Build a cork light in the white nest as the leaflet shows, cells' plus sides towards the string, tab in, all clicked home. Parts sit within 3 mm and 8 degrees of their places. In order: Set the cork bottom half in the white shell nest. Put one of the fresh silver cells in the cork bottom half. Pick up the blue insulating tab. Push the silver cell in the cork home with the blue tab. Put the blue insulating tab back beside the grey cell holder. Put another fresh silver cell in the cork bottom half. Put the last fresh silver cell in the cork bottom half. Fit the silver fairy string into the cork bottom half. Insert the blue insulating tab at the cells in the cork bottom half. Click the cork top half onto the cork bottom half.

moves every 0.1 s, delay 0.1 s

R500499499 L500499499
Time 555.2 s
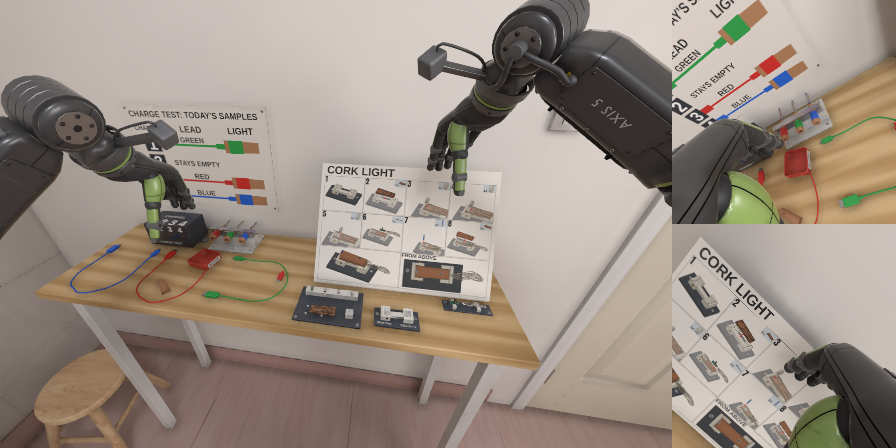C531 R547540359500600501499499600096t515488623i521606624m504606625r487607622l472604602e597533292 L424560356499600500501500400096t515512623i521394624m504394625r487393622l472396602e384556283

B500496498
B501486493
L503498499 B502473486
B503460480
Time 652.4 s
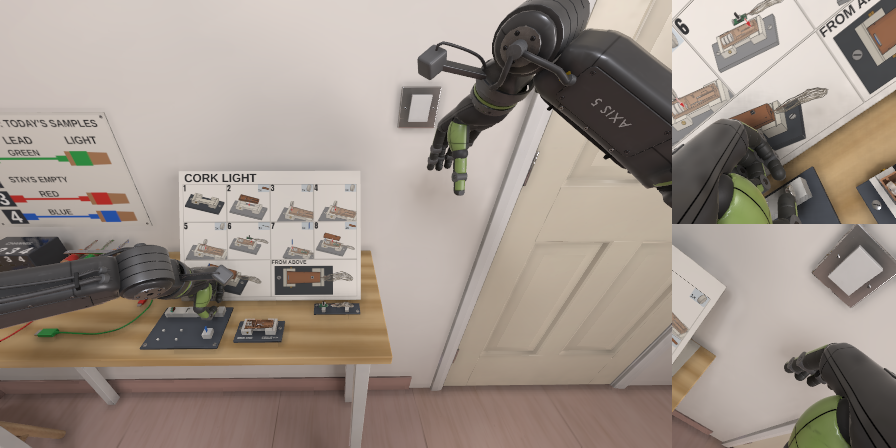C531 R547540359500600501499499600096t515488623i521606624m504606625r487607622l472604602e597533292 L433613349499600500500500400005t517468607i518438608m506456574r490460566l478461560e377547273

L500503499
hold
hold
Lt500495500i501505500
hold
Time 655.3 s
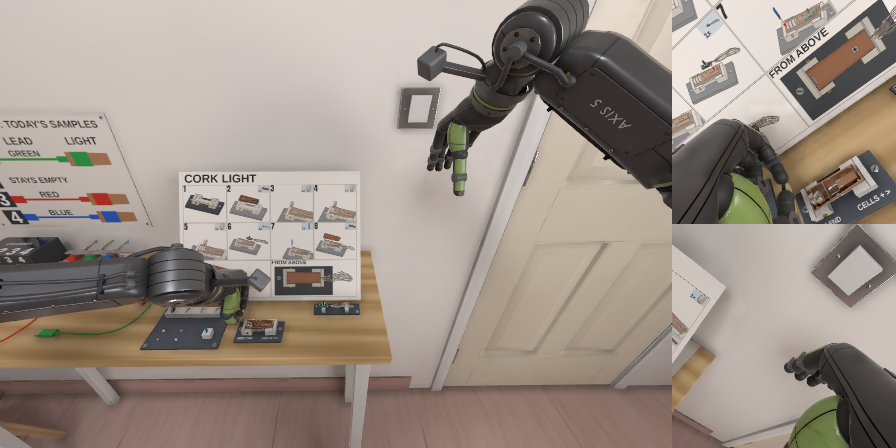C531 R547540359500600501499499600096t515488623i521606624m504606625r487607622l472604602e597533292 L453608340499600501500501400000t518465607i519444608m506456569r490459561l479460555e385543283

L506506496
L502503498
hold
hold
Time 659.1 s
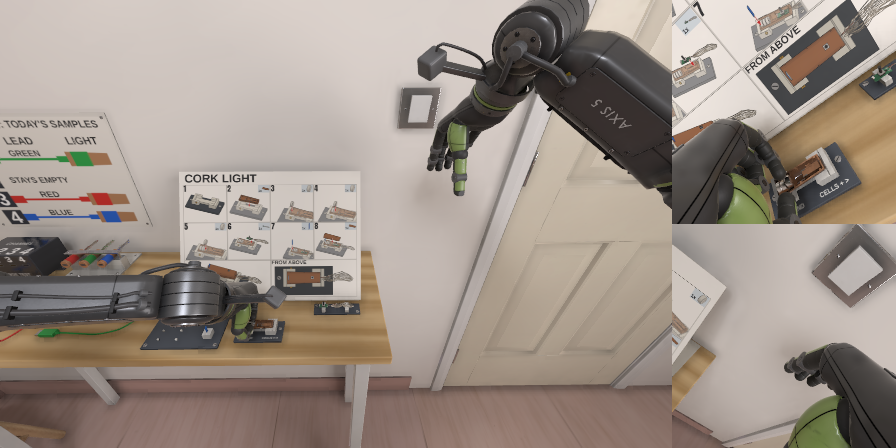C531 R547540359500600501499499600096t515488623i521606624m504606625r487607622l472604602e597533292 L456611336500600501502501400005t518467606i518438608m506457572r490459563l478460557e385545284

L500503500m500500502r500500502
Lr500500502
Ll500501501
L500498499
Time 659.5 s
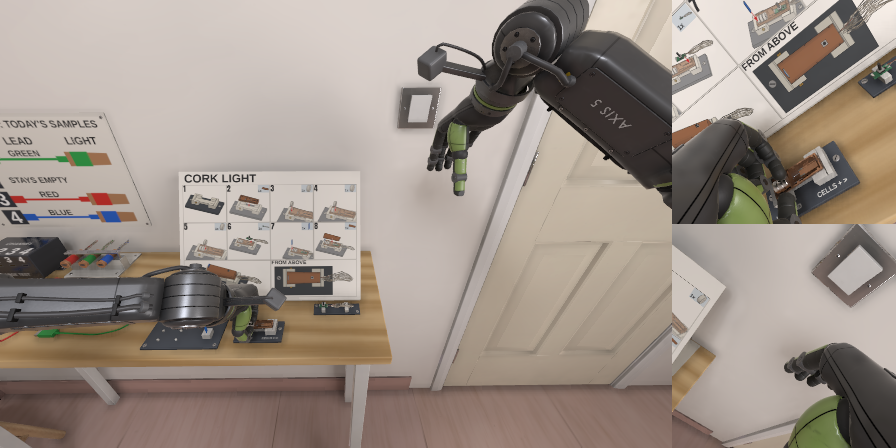C531 R547540359500600501499499600096t515488623i521606624m504606625r487607622l472604602e597533292 L455612336500600500502500400004t518467606i518439608m506457574r490459566l478460559e385546284

L500497499l501501501e501495500
L500497499
hold
hold
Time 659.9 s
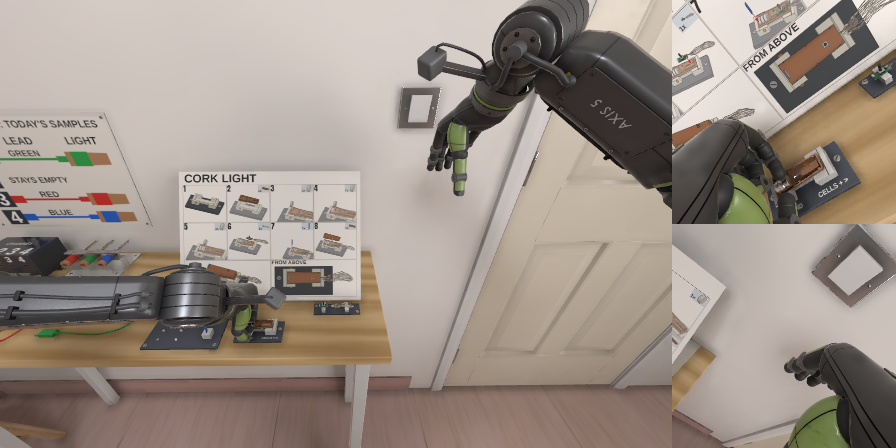C531 R547540359500600501499499600096t515488623i521606624m504606625r487607622l472604602e597533292 L455612336500600500502500400004t518467606i518439608m506457574r490459566l479461560e385544284

hold
L506490502502500500500
L513482505504500500500
L527480511506500500500
L540484518508500500500
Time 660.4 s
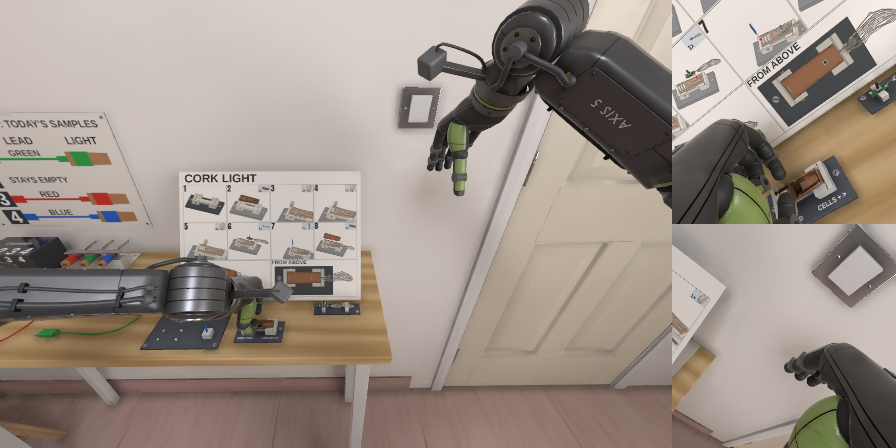C531 R547540359500600501499499600096t515488623i521606624m504606625r487607622l472604602e597533292 L461606339500600506502506400004t518467606i518439608m506457574r490459566l479461560e390542287

L549489522509501500500e541494532
L550495522509501500500e546497531
L546501520509500500500e544503527
L540506517508500500500e540509522
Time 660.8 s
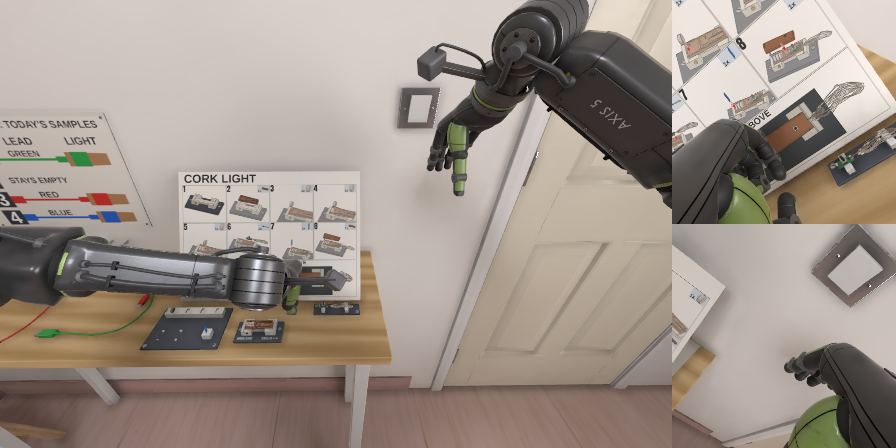C531 R547540359500600501499499600096t515488623i521606624m504606625r487607622l472604602e597533292 L482604349500598518501518402004t518467606i518439608m506457574r490459566l479461560e408541300

L528510512507501500500e530511515
L516511507506501500500
L506507502
L500503500
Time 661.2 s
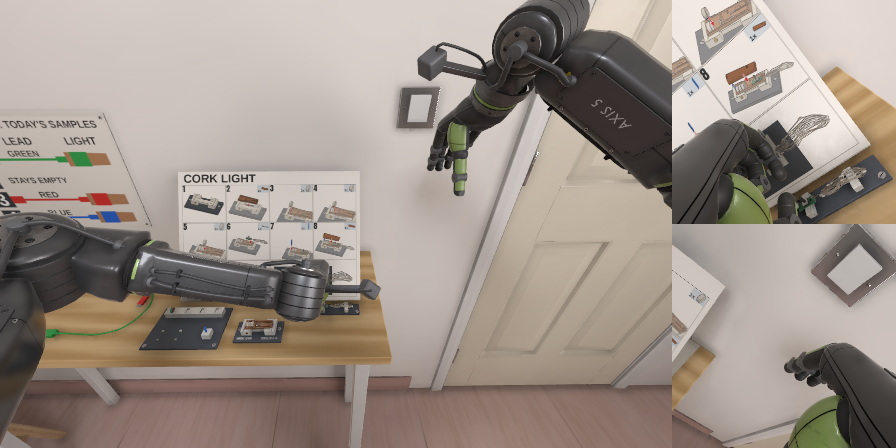C531 R547540359500600501499499600096t515488623i521606624m504606625r487607622l472604602e597533292 L491608353500597526500526403004t518467606i518439608m506457574r490459566l479461560e417545304

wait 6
L499499499
hold
L499499499
hold
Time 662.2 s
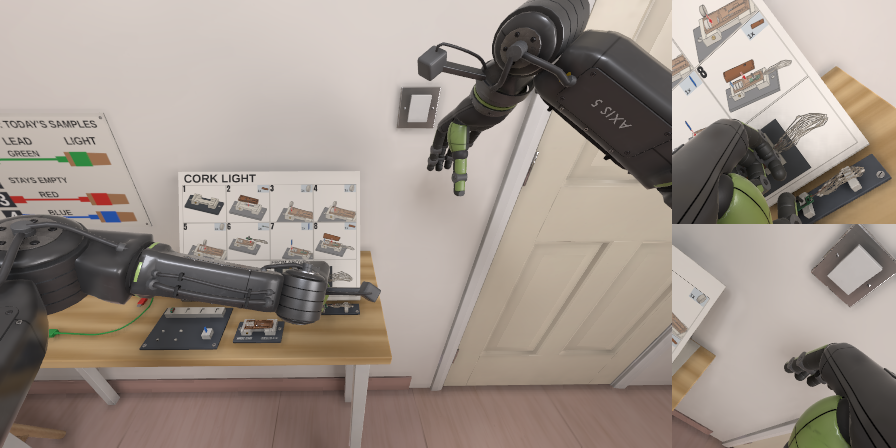C531 R547540359500600501499499600096t515488623i521606624m504606625r487607622l472604602e597533292 L490608353500597526500526403004t518467606i518439608m506457574r490459566l479461560e417545304

L499499499
L499502499
L500507498500499500500
L501510498
L501510499
L500507499
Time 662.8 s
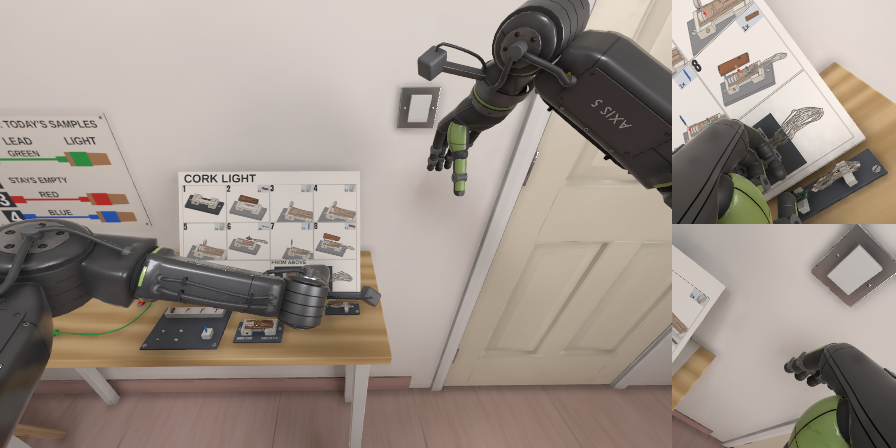C531 R547540359500600501499499600096t515488623i521606624m504606625r487607622l472604602e597533292 L491612353500597526501526403004t518467606i518439608m506457574r490459566l479461560e418548305

L499504499
L499502499
hold
hold
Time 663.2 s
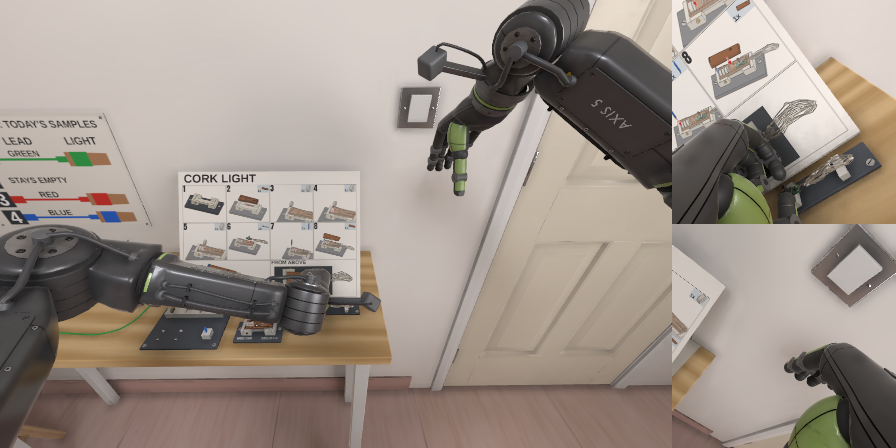C531 R547540359500600501499499600096t515488623i521606624m504606625r487607622l472604602e597533292 L491614353500597526501526403004t518467606i518439608m506457574r490459566l479461560e418549305

Lt500495500i500505500
hold
Li501505500
Li501505500
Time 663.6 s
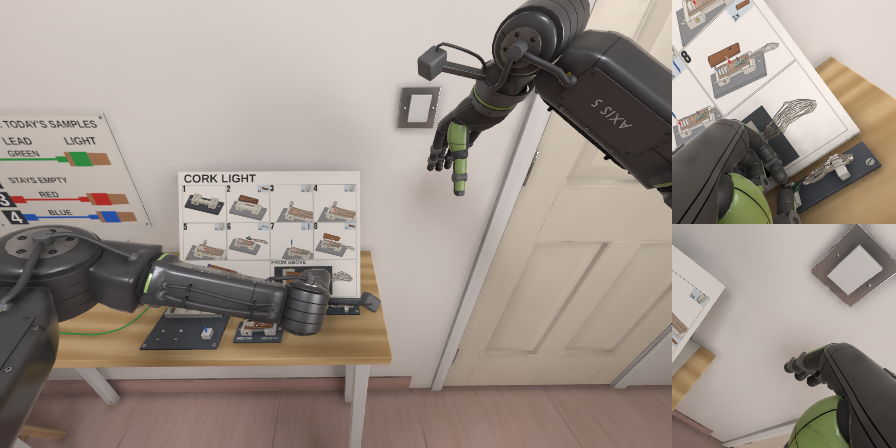C531 R547540359500600501499499600096t515488623i521606624m504606625r487607622l472604602e597533292 L491614353500597526500526403000t518463606i519444608m506457574r490459566l479461560e418549305

Li501505500
Lt500499500i500505500
Lt500503500i500501500
Lt500500499i500502498m500500499r500500499l500500499
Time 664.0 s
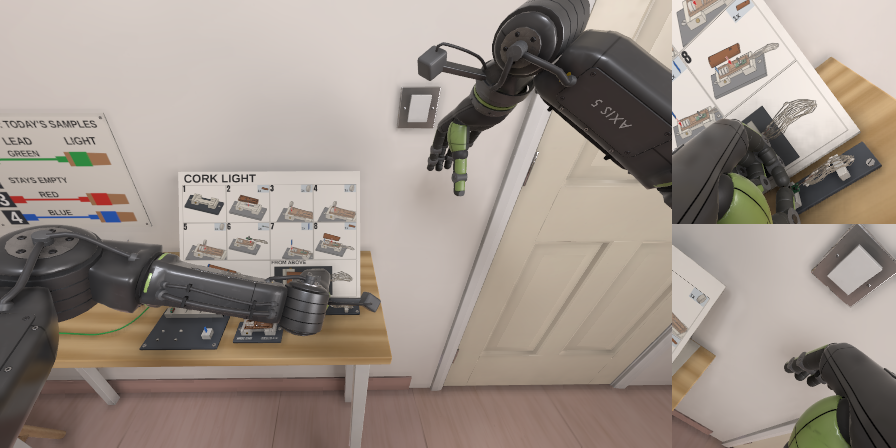C531 R547540359500600501499499600096t515488623i521606624m504606625r487607622l472604602e597533292 L491614353500597526501526403000t518463607i519447609m506457574r490459566l479461560e418549305

Lm500500497r500500497l500500498
Lt500497499i500503498l500500497
Lm500500497r500500497
Lm500500497r500500497l500499498
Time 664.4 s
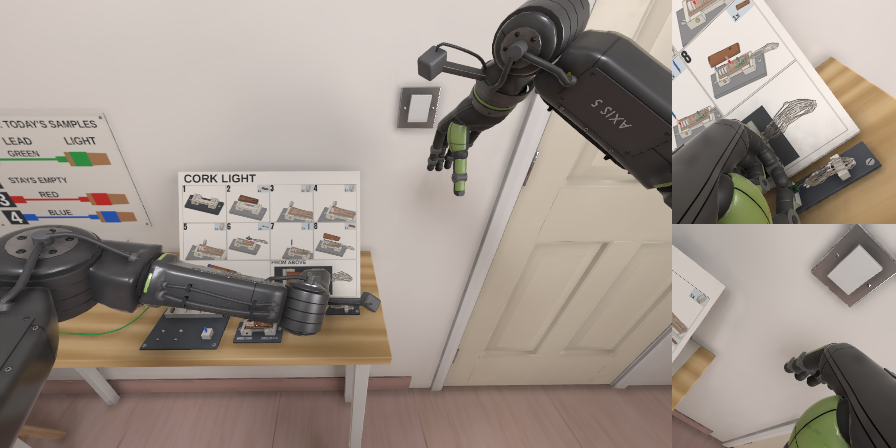C531 R547540359500600501499499600096t515488623i521606624m504606625r487607622l472604602e597533292 L491614353500597526501526403000t517463606i519448607m506457571r490459563l479461557e418549305

Ll500499498
hold
L500498499r499499499
L500496499
L499493499
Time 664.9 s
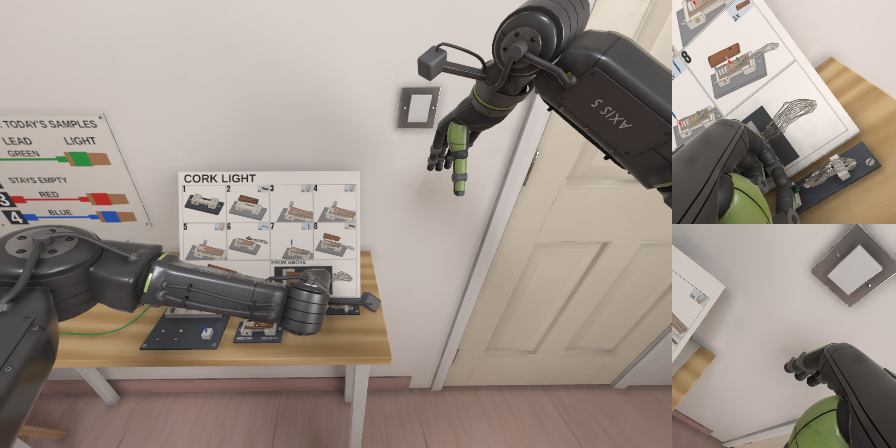C531 R547540359500600501499499600096t515488623i521606624m504606625r487607622l472604602e597533292 L491614352500597526500526403000t517463606i519448607m506457569r490459560l479460555e418549305

L498491499
L494488497499499500500
L487487493499498500500e491489495
L476487488498498500500e480489490
